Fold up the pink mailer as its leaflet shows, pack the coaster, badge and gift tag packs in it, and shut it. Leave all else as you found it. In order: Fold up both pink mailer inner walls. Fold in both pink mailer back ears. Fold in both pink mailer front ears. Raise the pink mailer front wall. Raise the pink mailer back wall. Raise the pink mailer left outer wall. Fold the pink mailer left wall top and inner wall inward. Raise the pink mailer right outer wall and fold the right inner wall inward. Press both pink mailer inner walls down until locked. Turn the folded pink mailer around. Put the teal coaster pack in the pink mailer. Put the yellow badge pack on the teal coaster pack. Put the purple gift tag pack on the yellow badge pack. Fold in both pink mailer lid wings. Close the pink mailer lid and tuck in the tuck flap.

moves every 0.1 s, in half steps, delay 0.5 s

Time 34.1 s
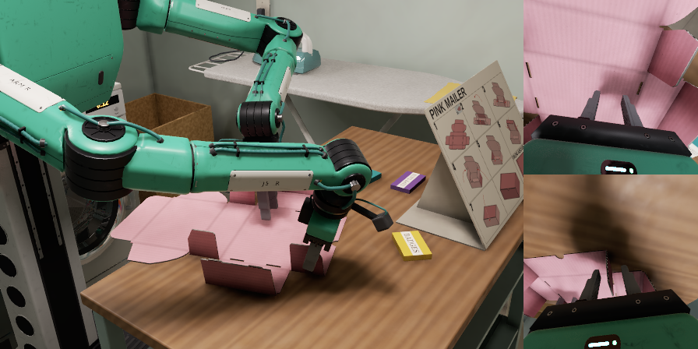C526 R516650459477595522468513406038e440578427 L497654510506600498532500595049e506580602

L498526500
R498500502500500502500
hold
hold
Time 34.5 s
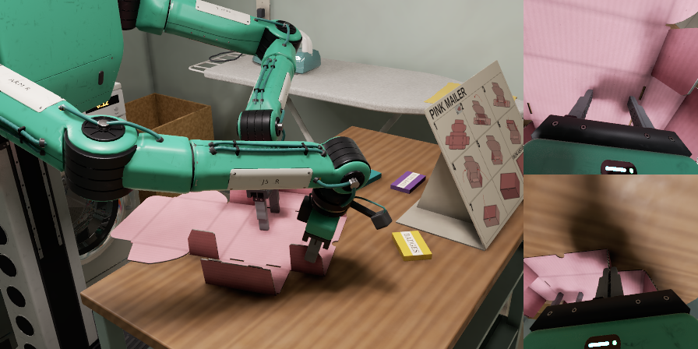C526 R515649459477595521468513406002e440577426 L497658510506600498532500595066e506581601

R491494502494500487507
R485490505487500473500
R480488506482500466500 L498526500
R480490506484500468500
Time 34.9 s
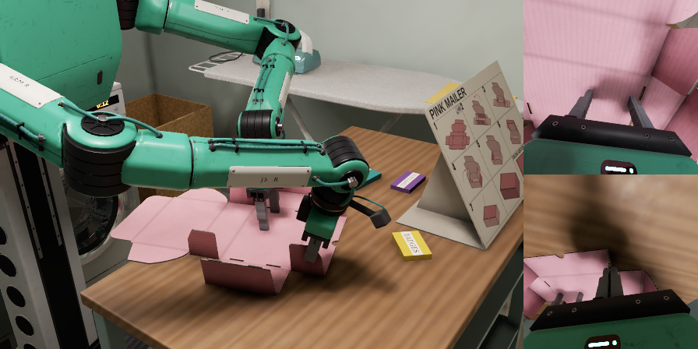C526 R515649459477595520468512406002e440577427 L497658510506600498532500595066e506581601

R480492508485500473500
R478492508488502479500
R476494509490502490500
R473494511492500500507
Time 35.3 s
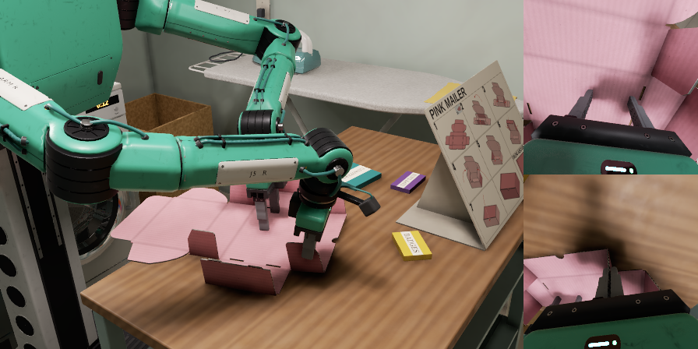C526 R514647460494599512470509405003e434575417 L497658510506600498533500595066e506581601

R466496516495500505500
R460498517495502505500
R456504518
R452510517e492498490
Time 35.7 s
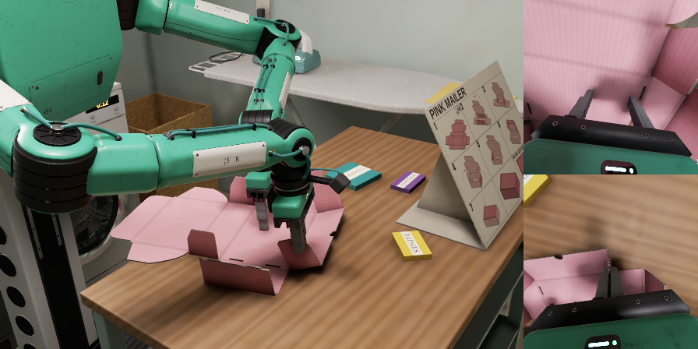C526 R510646461511599501469504405003e429574410 L497658510506600498533500594066e506581601

R452520517e489508492
R452526515e489514494
R454536515
R463540513
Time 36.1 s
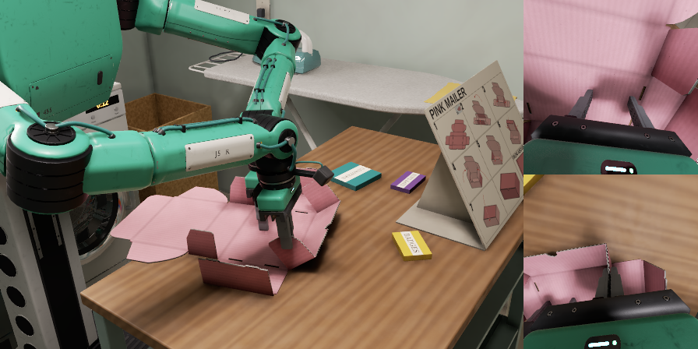C526 R504645464511599496467500406003e428573408 L497658510506600498533500594066e506581601

R478542508
R493540505
R504542503501500504500
R510542502
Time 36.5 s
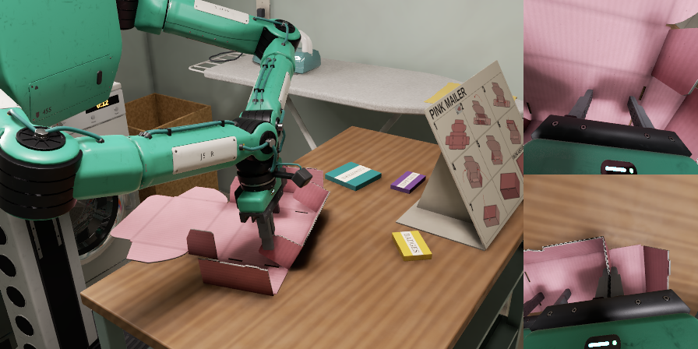C526 R495648467511599497468500405003e425574406 L497658510506600498533500594066e506581601

R510544500
R508540502 L497522504
R504534499502498502507 L493492515497500495500
L488460528492500488500
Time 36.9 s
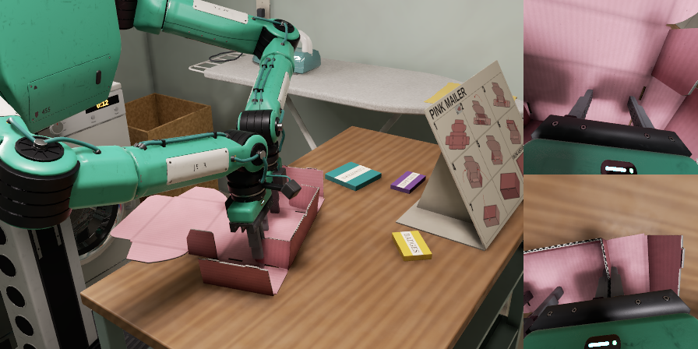C526 R492655469509600497467500405003e424578407 L497658510506600498533500594066e506581601

R504526499 L492450541485500481500
L492462551483498474500
L489478557481498472500
L485486554481498470500
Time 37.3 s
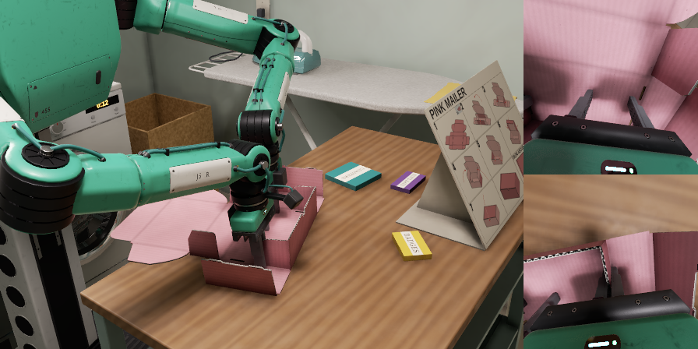C526 R493658469509600497467500406003e425580408 L496657511508600497532500595066e506581602

L470498547481498470500
L454508538483498470500
L443516530483496470500
L444516524483496470500
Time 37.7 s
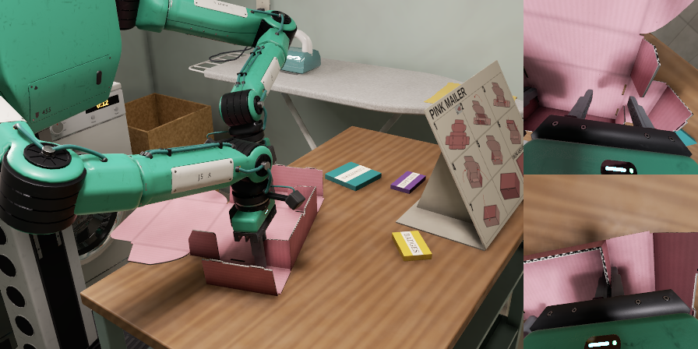C526 R493658469508600497468500405003e425580408 L494649521525596485532506595066e503577618

L462510515489498482500
hold
hold
hold
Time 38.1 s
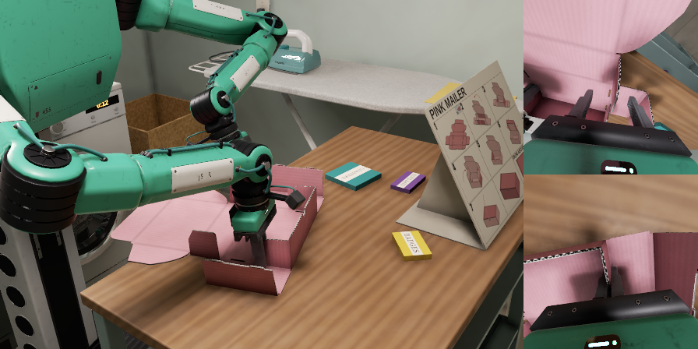C526 R493658469508600497468500405003e425580408 L486650530545585474532512594066e497583628

hold
hold
L502502500
L504502499
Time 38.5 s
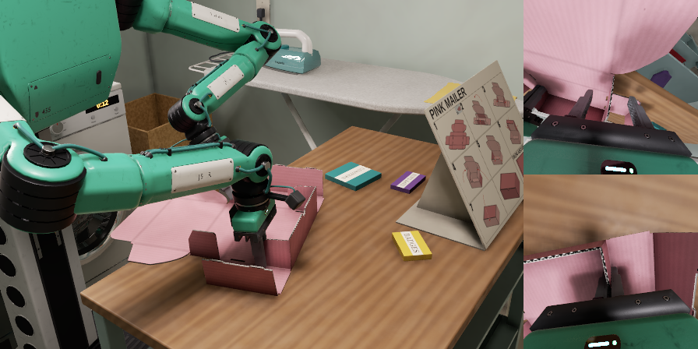C526 R493658469508600497468500405003e425580408 L481651532552580470532514594066e494587629

hold
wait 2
L500500498504498499460
L501500496507498497460
L501500494504500499460
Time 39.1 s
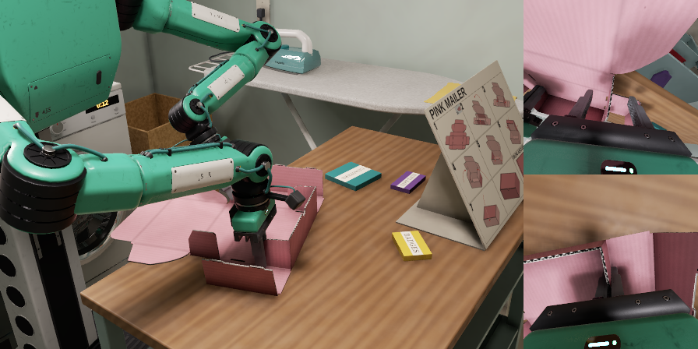C526 R493658469508600497468500405003e425580408 L481651532552580471532514594066e494587629

L500500498502500500460
hold
hold
hold
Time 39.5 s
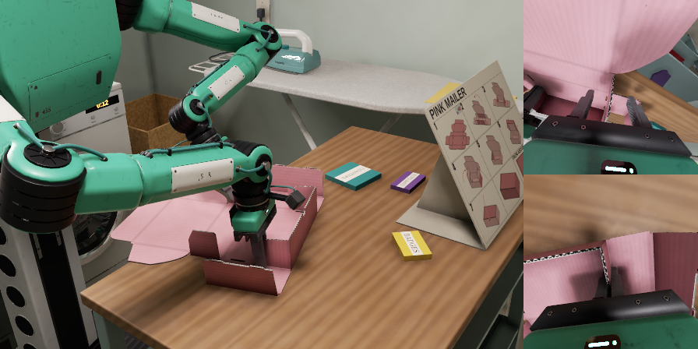C526 R493658469508600497468500405003e425580408 L481651532553580473531511594041e495588627

hold
L505496497507500514507
L509492496515500527500
L511490494518500534500
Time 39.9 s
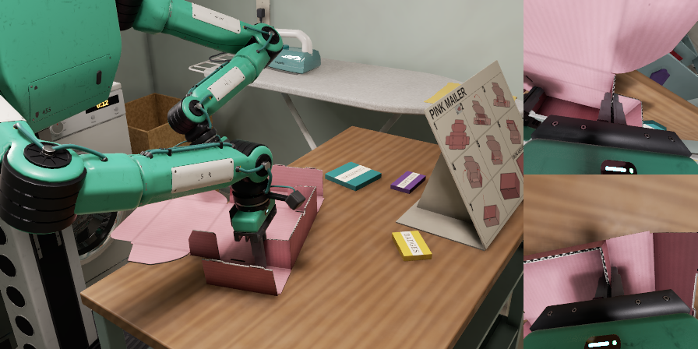C526 R493658469508600497468500405003e425580408 L482651531553581474531510594002e495588626

L511490494516500534500
L511490494516500534500
L514492493516502534507
L516492493516502534500
L516492491515502536500e516476479
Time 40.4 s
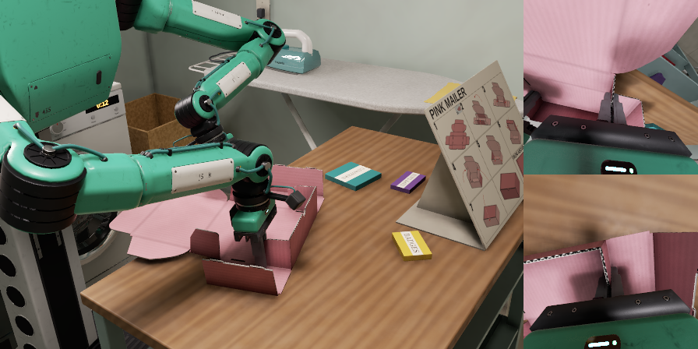C526 R493658469508600497467500406003e425580408 L483650531539590481530506595003e498584625

R500526500 L516494491513500535500e516476479
L516494491511500535500e512484478
L516496491511500535500e508496479
L518498491511498535500
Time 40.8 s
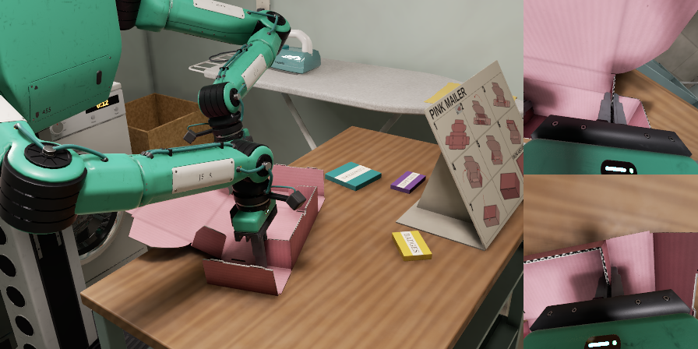C526 R494658469508600497467500406003e425580409 L485648530516599493531502595003e501578622

L518498491510498534500
L518500491510498533500
L518502491512498533500
L518504491511498535500
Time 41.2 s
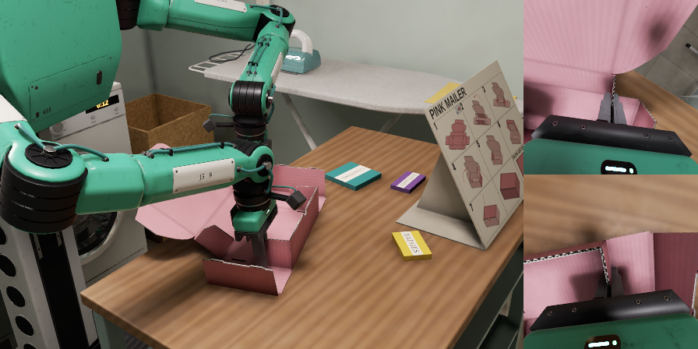C526 R494658469508600497467500406003e425580409 L488647529489599504532500595003e504575617

L518506491510498534500
L516508491508500530500
L519512487507510518500
L522516484503520505500
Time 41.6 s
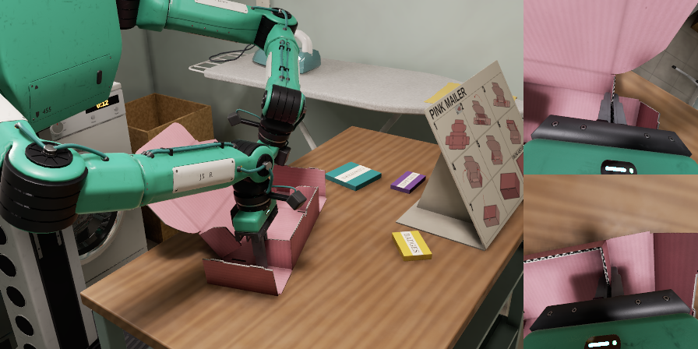C526 R494658469508600497467500406003e425580409 L491647528463592513532499595003e505576612

L522522480498526500500
L520526480492526500500
L514528480492528498500e504504460
L508530481496526497507
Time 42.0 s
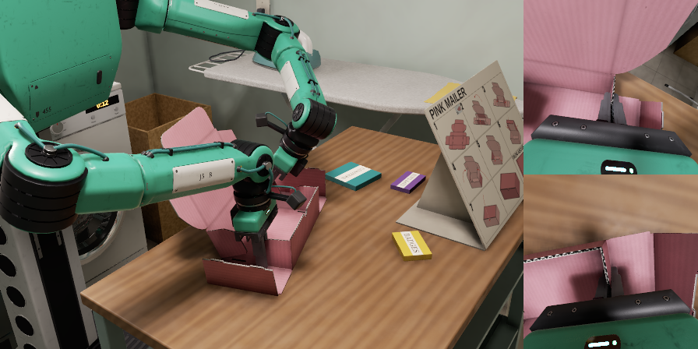C526 R494658469508600497467500406003e425580409 L494647527445581521535499594003e506580603

L503534486496516497500
L500540492
L498542498498498498500
L496542499
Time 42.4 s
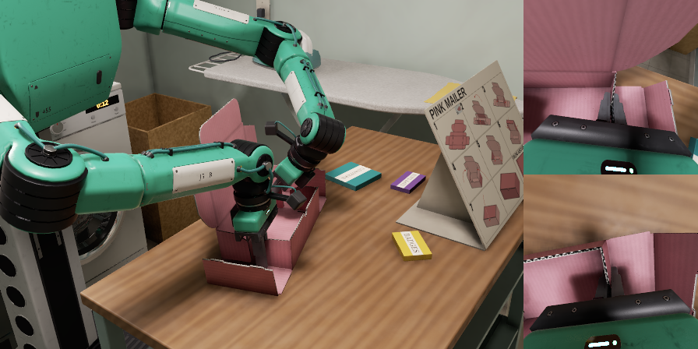C526 R494658469508600497467500406003e425580409 L498651524449580532553500585003e507580593

L494532501
hold
hold
R498514500500498500540
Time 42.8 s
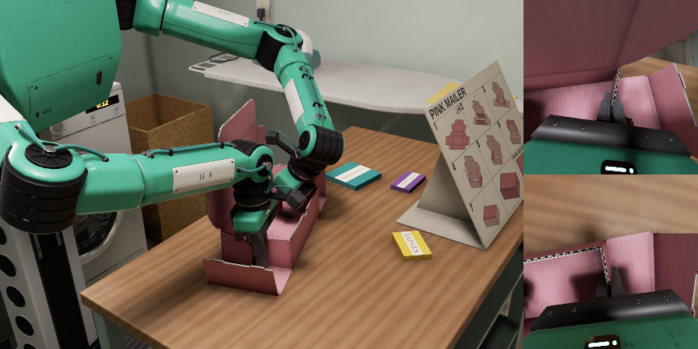C526 R494658469508600497467500406003e425580409 L499656522453581535560500580003e507582589

R498502500500498500540
R498496500500498500540
R498484498500500500540
R496448501506500501540
R494412501513500505540
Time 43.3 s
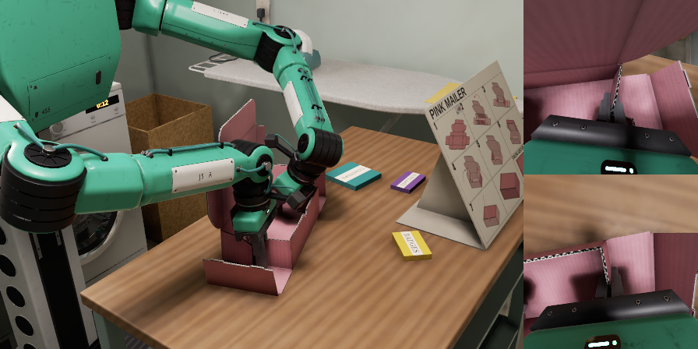C526 R494658469508600497467500406003e425580409 L499656522454581535559499580003e507582589

R489398494517498507526
R482406480520498510500e475458462
R473440452524498511500
R467478430525498509500
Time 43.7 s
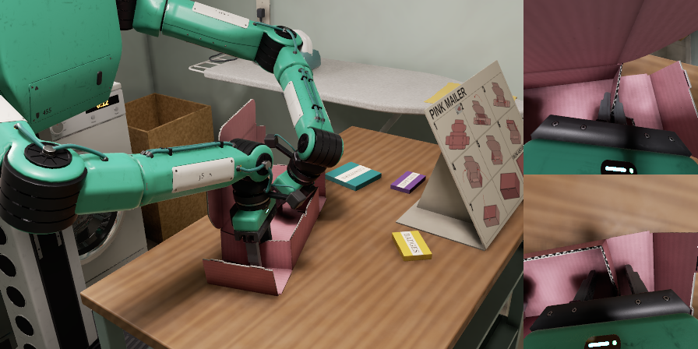C526 R493656469508600498468500405074e425578407 L499656522454581535559499581003e507582589

R471532441515500509500 L494530501
R487574473500500508500
R501598506486500509500
R510598522476500508500
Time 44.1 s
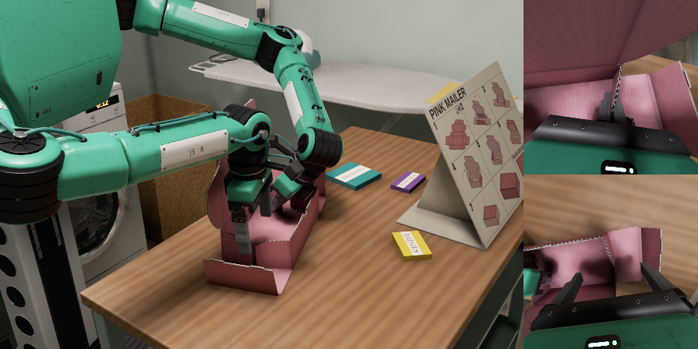C526 R490636466503599511468511406110e418570398 L499656522454581535559499581003e507582589

R510576522481500504500e542522543
R506552513489500502500
R504526503
R500510500
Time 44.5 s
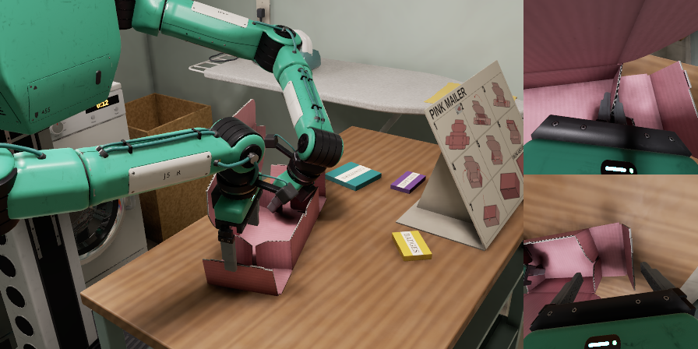C526 R485645457497598517468515407110e414577397 L499656522454581535559499581003e507582589

hold
hold
R505502517506498499500
R510496533511498498500
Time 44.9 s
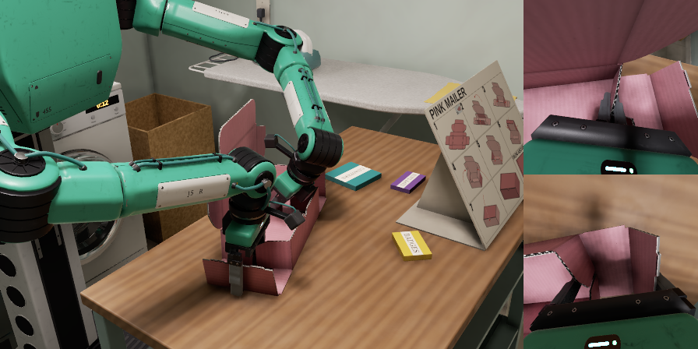C526 R487659461493600506467503406110e420580403 L499656522454581535559499581003e507582589

R510488533517500495500
R507482518524500492500
R505470517531498490500
R503462517535498489500
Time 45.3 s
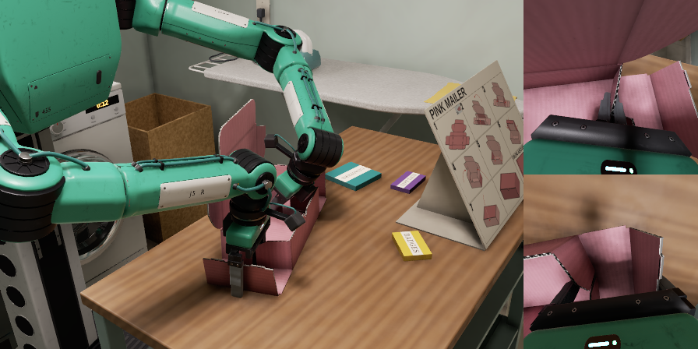C526 R487659461493600505467503405110e420580404 L499656522454581535559499581003e507582589

R505456517537500489500
R504452519539500487500
R506450524539500487500
R507452528542498486500
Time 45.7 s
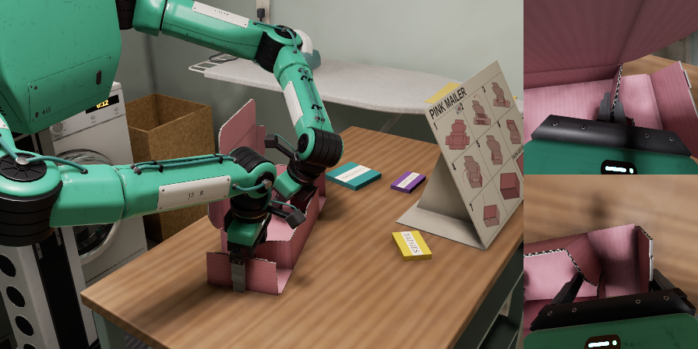C526 R488656464496599516468514406110e416582401 L499656522454582535559499581003e507582589

R508458532543498486500e465522489
R511470537543498486500
R512484541543498486500
R512498543545498487500
